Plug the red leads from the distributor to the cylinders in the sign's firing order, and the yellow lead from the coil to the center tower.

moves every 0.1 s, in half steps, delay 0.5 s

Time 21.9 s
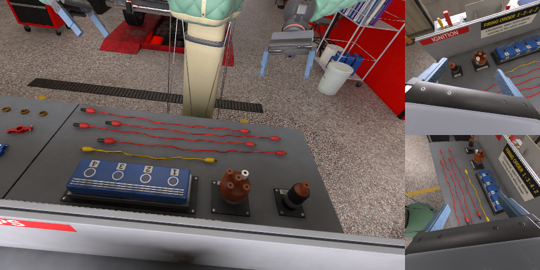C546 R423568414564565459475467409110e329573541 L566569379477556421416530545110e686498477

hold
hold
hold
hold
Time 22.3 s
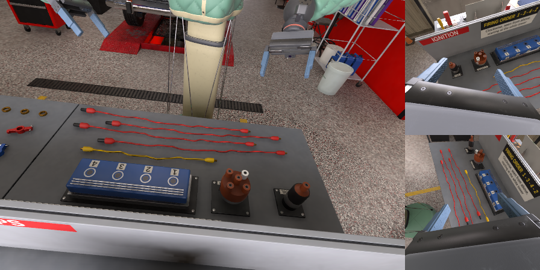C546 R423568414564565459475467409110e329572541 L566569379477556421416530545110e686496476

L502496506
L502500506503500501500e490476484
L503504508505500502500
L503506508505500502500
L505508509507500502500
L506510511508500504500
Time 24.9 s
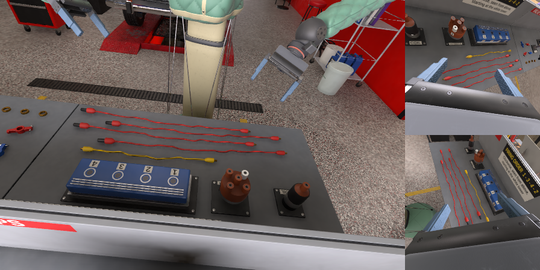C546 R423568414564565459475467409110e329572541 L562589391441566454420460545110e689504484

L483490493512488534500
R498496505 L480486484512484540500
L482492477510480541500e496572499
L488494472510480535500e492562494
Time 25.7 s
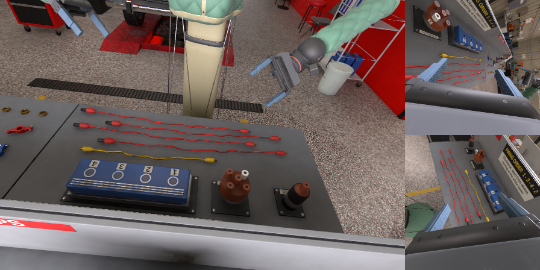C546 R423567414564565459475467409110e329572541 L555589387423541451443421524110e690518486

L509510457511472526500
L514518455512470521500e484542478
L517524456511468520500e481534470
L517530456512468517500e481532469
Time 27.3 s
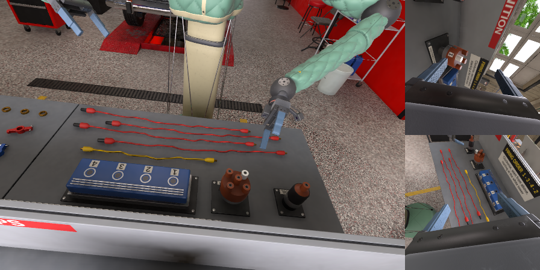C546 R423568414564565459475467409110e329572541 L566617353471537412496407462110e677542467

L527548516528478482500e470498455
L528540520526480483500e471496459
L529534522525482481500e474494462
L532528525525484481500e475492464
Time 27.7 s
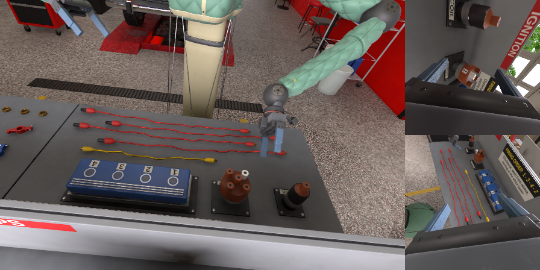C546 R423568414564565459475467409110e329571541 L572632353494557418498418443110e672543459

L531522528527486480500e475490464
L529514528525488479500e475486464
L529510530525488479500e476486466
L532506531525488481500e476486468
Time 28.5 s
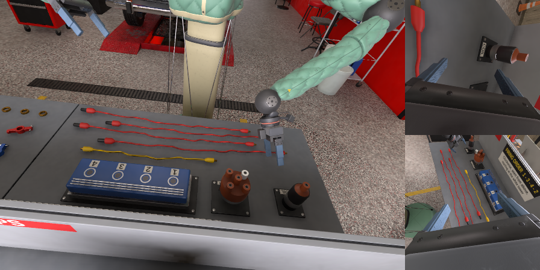C546 R423568414564565459475467409110e329571542 L585645362529578445494444417110e664537446

L525488530522492484500e481484475
L522486528520494485500e482486477
L522486528520494485500e482484477
L521486525519494487500e479486475
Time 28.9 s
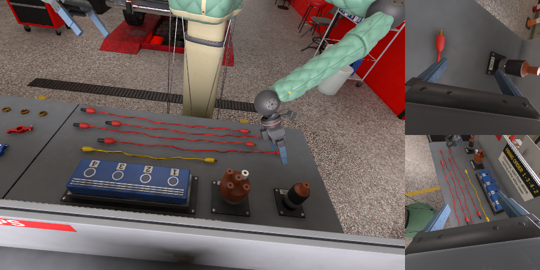C546 R423568414564565459475467409110e329571542 L592646370545582464494463407110e661533442

L518484523517494488500e483490481
L517484524515494489500e483490481
L515484520514496491500e483492482
L515484518514496491500e486490484
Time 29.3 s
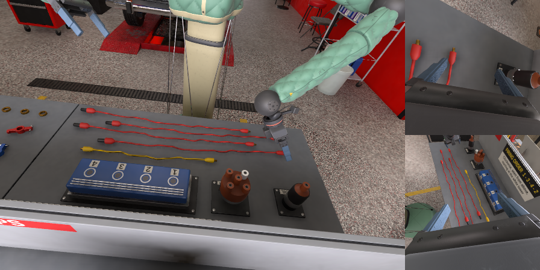C546 R423568414564565459475467409110e328571542 L597644375555581478495477403110e659529439

L512484517512496492500e483492482
L509486514511498494500e484496484
L508488512509498495500e484496484
L506488513507498496500
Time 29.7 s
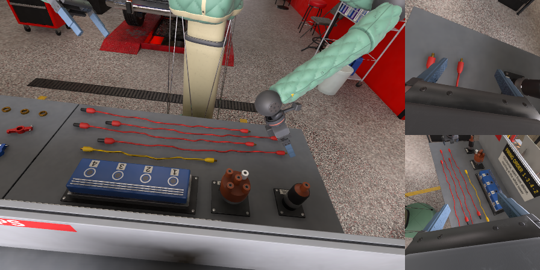C546 R423568414564565459475467409110e328572542 L601641380562578491497490401110e658526436

L503490509505498496500
L503492508
L501494504502500499500
L501496504502500499500
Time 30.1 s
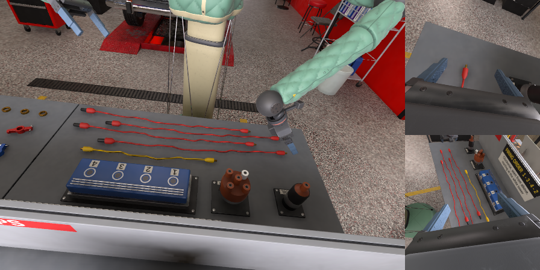C546 R423568414564565459475467409110e328571542 L603639382565576497499497400110e657523435

hold
hold
hold
hold
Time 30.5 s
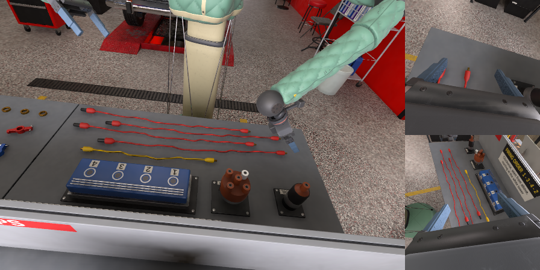C546 R423568414564565459475467409110e328572542 L604638383567575500500500400110e657523435

L499494503
L499494504
L499494504
hold
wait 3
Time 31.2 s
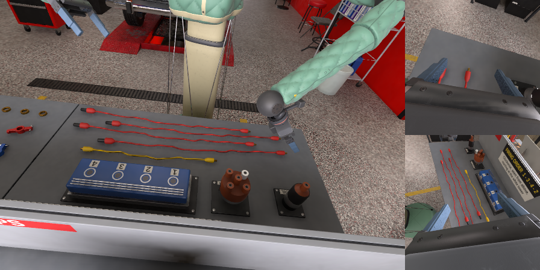C546 R423568414564565459475467409110e328572542 L604638383567574500500500400110e657523435

R504498501499500498500
R513496500502500493500e507506485
R520496497502500489500e506504481
R530494494503500484500e507504477
R540494493504500480500e510506473
R547492488506500475500e511506471
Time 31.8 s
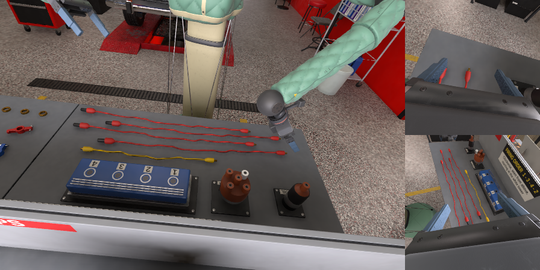C546 R423568414565564459475467409110e329572541 L604637383567574500500500400110e657523435

R552492486509500470500e512506466
R556490483510502467500e511506465
R559486480513504464500e514506459
R562486477516506459500e516506459 L499496503
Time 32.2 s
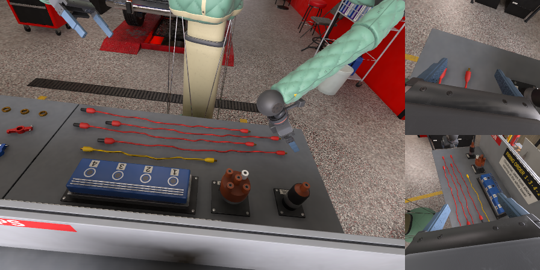C546 R429567413571559460472472408110e329572539 L604637383567574500500500400110e657523435

R562488470519510456500e517506456
R560490467523512456500e518504454
R554494460525514456500e519502449
R550500454531518454500e519500449
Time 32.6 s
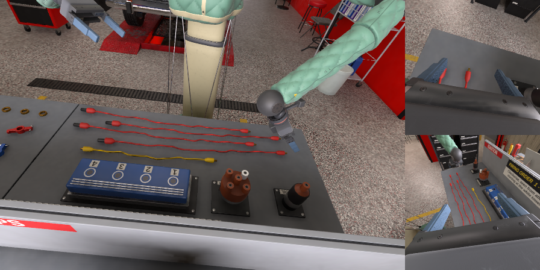C546 R443565408583541464465488407110e331572532 L604637383567574500500500400110e657523435

R543510445534522457500e522500446
R536520439536526458500e523498444
R529534435540530461500e523496444
R522548429544532462500e526494440
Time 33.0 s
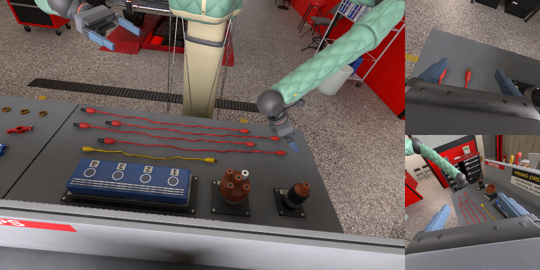C546 R456564400590518461458517411110e333571523 L604637383567574500500500400110e657523435

R513560426547536465500
R506572426547540471500
R501580428547542478500e531480430
R495590430549546483500e534474425
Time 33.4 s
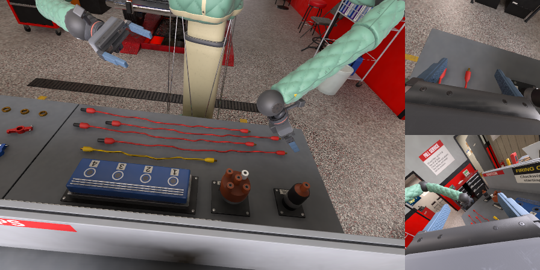C546 R465569386585503447454554429110e337569513 L604638383567574500500500400110e657523435

R489594438549546488500e536470425
R484598448548546492500e539468423
R478596459548546498500e540466425
R471602472548546505500e544462424
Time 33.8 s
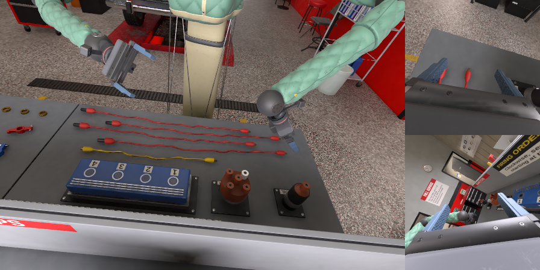C546 R467585369567508426456584468110e342566500 L604637383567574500500500400110e657523435

R466600488548544511500e544458426
R458592502547544514500e546456429
R452586514546542518500e546456431
R448576526543540521500e548456435
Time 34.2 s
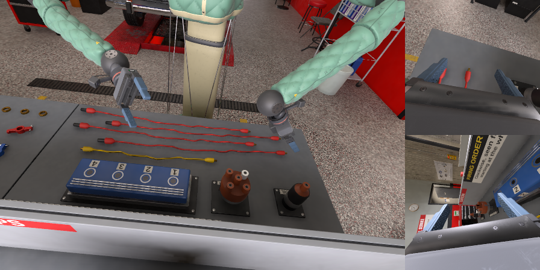C546 R464604357545529415458590509110e349560486 L604637383567574500500500400110e657523435

R446564533542538524500e549458439
R442550541540538524500e551458440
R442538547537536528500e548460448
R441526550535534528500e547464452
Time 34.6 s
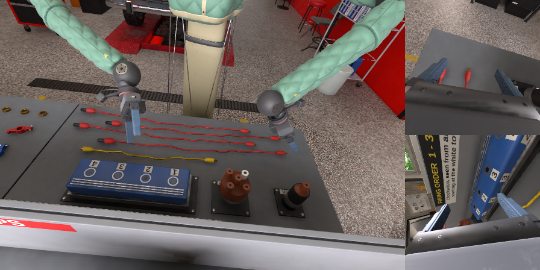C546 R456626355513561422463576553110e357551473 L604637383567574500500500400110e657523435

R443514549532530527500e546466455
R448504547530528526500e543468460
R452494546527526524500e541472465
R458488544525524523500e542474467
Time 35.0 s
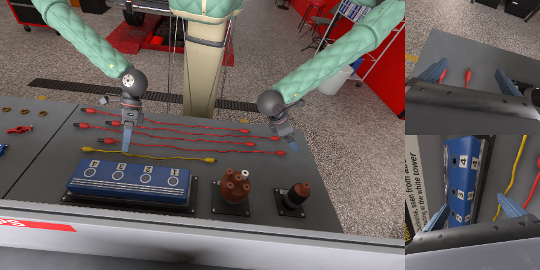C546 R444640362481581444471549582110e364541462 L604637383567574500500500400110e657522435

R462486538522520520500e535480473
R469482534519518519500e534486476
R474480530516514516500e534488476
R481482524513512513500e528494482
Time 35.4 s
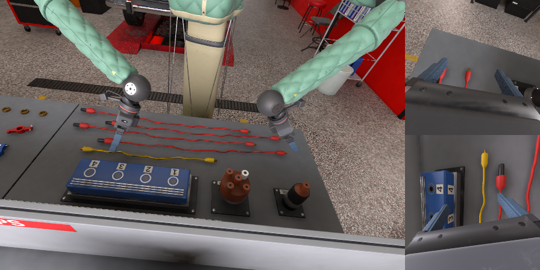C546 R432643372454584471484524596110e371533455 L604637383567574500500500400110e657523435

R481484519510510511500e525498485
R488490515507506508500e520500489
R494492508
R498496505501502502500
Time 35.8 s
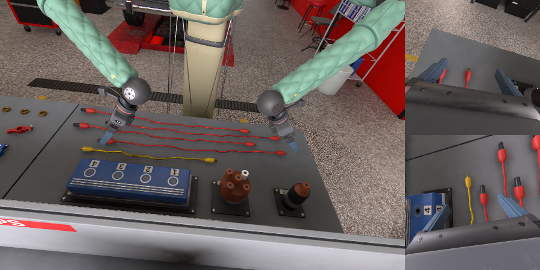C546 R425640380439579492496507600110e375527451 L604637383567574500500500400110e657523435

hold
hold
hold
hold
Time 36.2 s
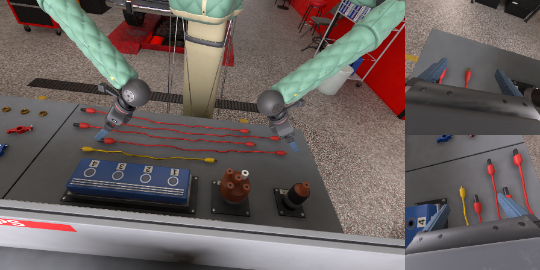C546 R421638383433575501502500600110e377525450 L604637383567574500500500400110e657523435

R499496503
R499494504
hold
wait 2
R497510503500500500460 L497510503500500500460
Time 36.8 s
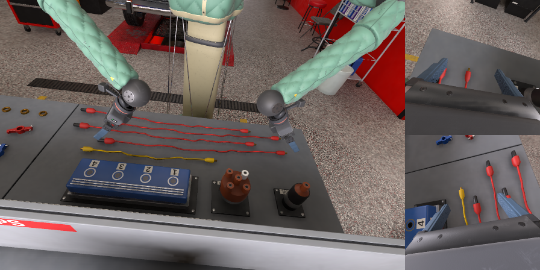C546 R421638383433574502502500600110e377525450 L604637383567574500500500400110e657523435

R498524505500498500460 L497524503500500500460
R498532505500498500460 L497530503499500498460e473516477
R497530503500498500460 L495530504500500500460e473514477
R497528503499498498467 L495528504498500501460
R498530505 L498528505498500501476
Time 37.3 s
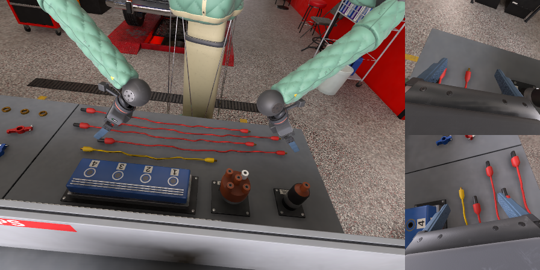C546 R421638384433574502502500600110e377525450 L604638383567575500500500400110e657523435

R498528505 L495528504
R499528504 L495528504
R499528503500498500500 L497528503
R498530505e525526492 L499528503
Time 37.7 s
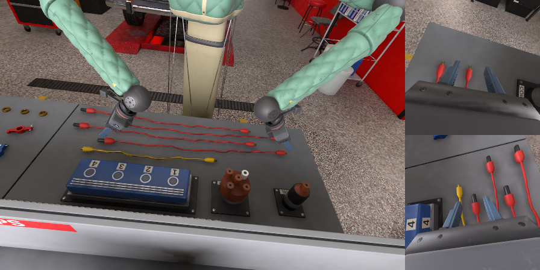C546 R421646384433574501501500600037e378529450 L604646383567574500500500400035e654526433

R498530505 L497528503
R499526503 L499528503
R501524502 L499524503
R499520503 L499520504
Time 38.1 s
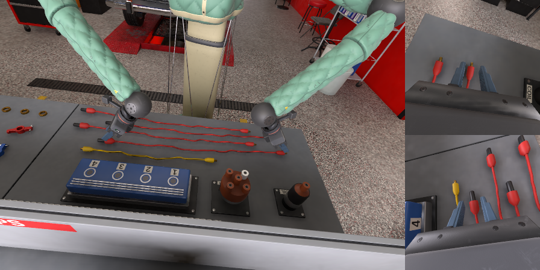C546 R421652384433574500500500600037e380534450 L603653384567574500500500400032e651529431

R499512504 L499510503
R499502503
hold
R499500503500500500463 L499502503500500500468
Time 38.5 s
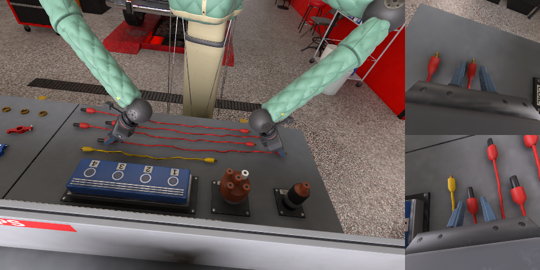C546 R421659384433574500500500600037e382538449 L603659384567575500500500400032e649533430

hold
hold
hold
hold
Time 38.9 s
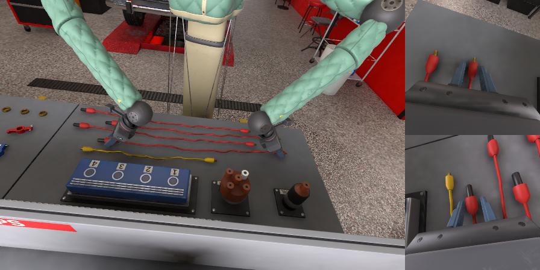C546 R421660385433574500500500600037e383539449 L603660384567574500500500400032e648534429

hold
hold
hold
R502478499 L495480498e490492491
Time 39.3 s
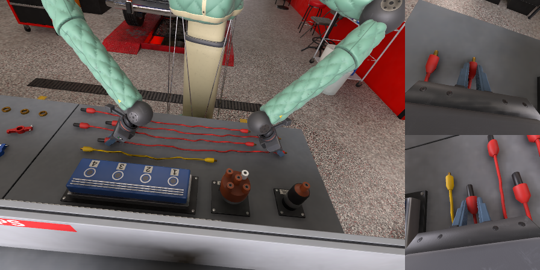C546 R421660384433574500500500600022e383539449 L603660384567574500500500400016e648534429

R502454495499500498500 L490458491499500503500
R505436490494506494500 L485436486494494506500
R506436492487512487500 L483432489489488510500
R508438493482518483500e477478508 L482434489484484516500
R506448494478522480500e476484510 L482440489479482520500
R508454491478522480500 L483446487480480522500
R508456491478522480500 L483446487480480522500
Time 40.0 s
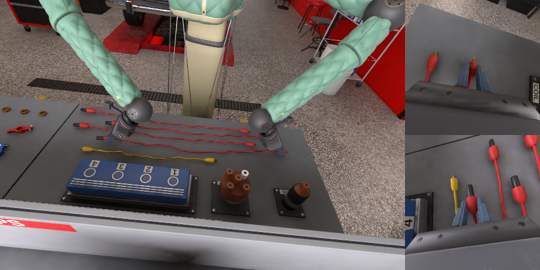C546 R422653383435576500502502600022e380535450 L601654381565576500502498400016e650530430

R509458489478522478500 L480448484480478522500e518482515
R509456489478522478500 L477448482478478522500e515484514
R509456489478522478500 L476448479478480522500e513488513
R510456486478522480500 L474452479480480522500
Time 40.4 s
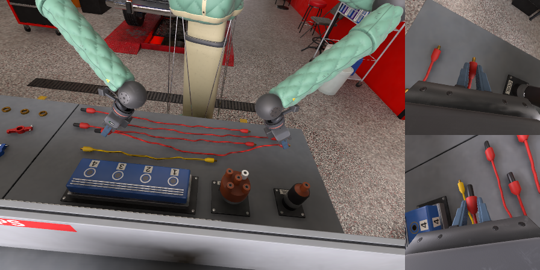C546 R424641381445584497517515597022e372529454 L597641379555584497516486402016e658525436

R511456483478522480500 L471454476480480522500
R513458481478520478500 L468458473480480522500
R516460478478520478500 L464460470480480522500
R516462473478522480500 L463464466480480522500
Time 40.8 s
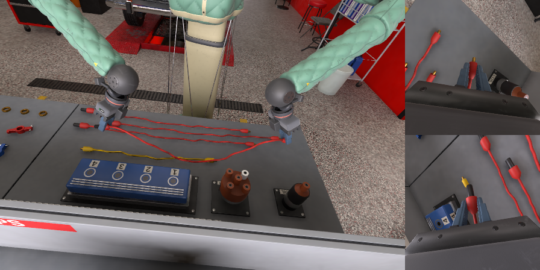C546 R426632377458590490537527589022e363526459 L593630374541591490534475410016e664520442

R518466471478522480500e499506503 L461468465478478522500
R521468470478522478500 L458472464478478522500
R522468465476522479500 L455476462478480522500
R524474464476522479500 L455478460478480522500e482502479
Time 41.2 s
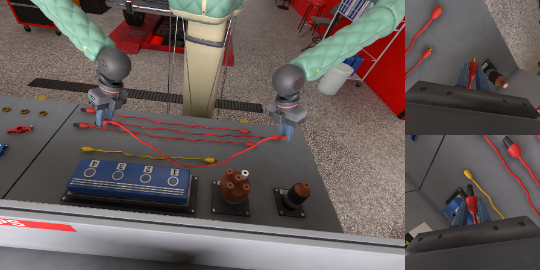C546 R429624373470594481555533577022e358526464 L586621368528594482552469420016e666519445

R523478463476522479500 L455482460478480522500
R523484461478522478500 L455484460478480522500
R524488460478522478500 L455486460478480522500
R526488457476520481500 L457486460480480522500
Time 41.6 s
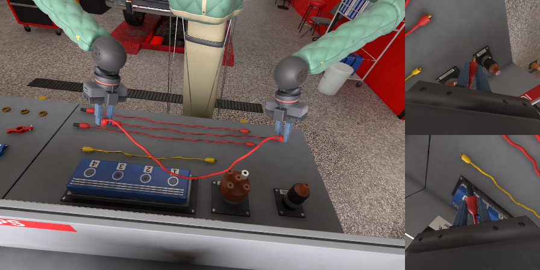C546 R433617365481593470572535560022e356528466 L577616359516594471569468435016e666519444

R524494460476520481500 L457486460480480522500
R524496458476522479500e527536487 L455488460478480522500
R524500458478522478500 L456490458478480522500
R520502459478522480500 L458492457478480522500
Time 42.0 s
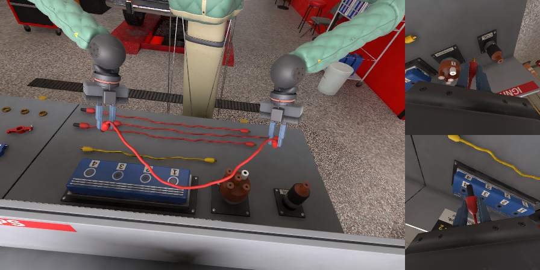C546 R440614355490589455587529539022e357533466 L566613349505590456585473454016e663521441

R516514465476522481500 L459494459478480522500e464528470
R512520466476522479500 L461498459478480522500e462528469
R507530472476522479500 L462506456478480522500
R504536480478520480500 L467516458481480519500
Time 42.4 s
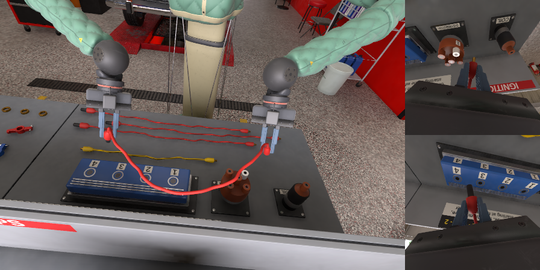C546 R444613346494583444595521522022e360540465 L558611340499583445593481470016e659525438

R501546483482514485500 L480530465486486513500
R497546486489508491500e533546497 L492536475490492508500
R499536490 L499530485
R501522496 L500520494
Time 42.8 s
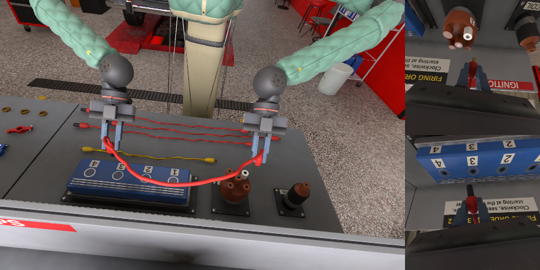C546 R447618338496573432600508502022e364552467 L550612330496573432599494487016e653530433

R498510501500502500500 L500508500
L499500503
hold
hold
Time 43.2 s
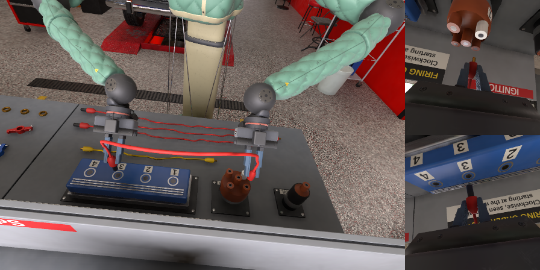C546 R447628334496567426600500495022e368562468 L547619323496568426600500495016e648537431

hold
hold
R501506504 L498504501
R503514503498498501500 L496512501
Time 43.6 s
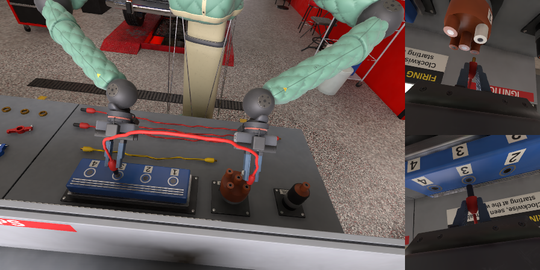C546 R447630334495567426600500494022e369563468 L547621323496567426600500495016e648538430

R503514503 L497512503498500501500
R499508503 L499508503
R497512503 L499512503
R499516503 L498516505e481510487
R499512503 L499512504
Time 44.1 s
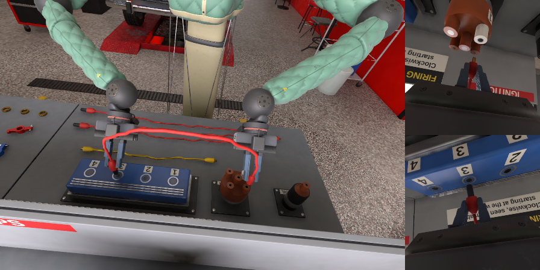C546 R448631334495567426600500494022e369564468 L547622323496568426600500495016e647539430

L499508503
hold
hold
R501514502 L499512503
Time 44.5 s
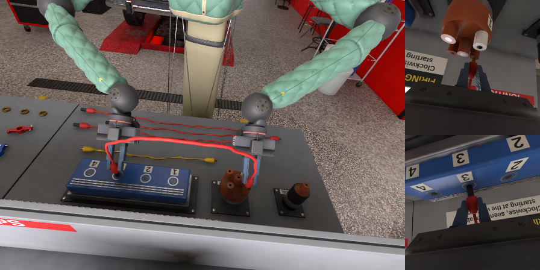C546 R448635334496567426600501495022e370566469 L547625323496566425600500495016e647540430

R501532502e524514490 L499522503
R499540503 L499530503
R501540502 L499532503
R501538502 L499534503
R501534502504500499500
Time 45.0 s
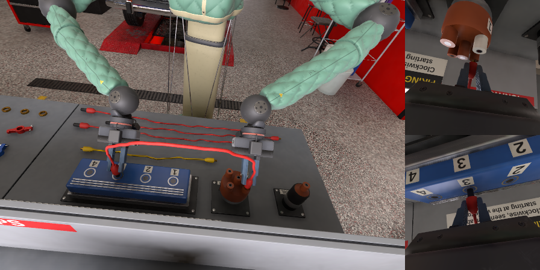C546 R448637334495567426600501494022e371567469 L547626323496566425600500495016e646541430

R501528502 L499528503
R499518503 L499518503
R499506503 L499506503
R501496502 L499496503
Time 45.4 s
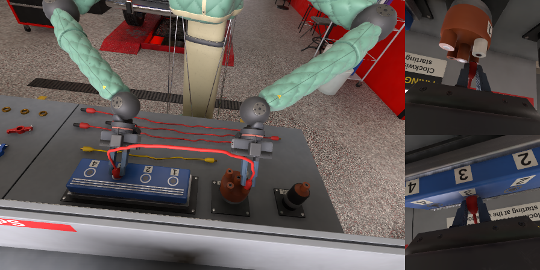C546 R448641334495565424600501494022e373569469 L547628323496565424600500495016e645542430

R501494502
L499494504
hold
hold
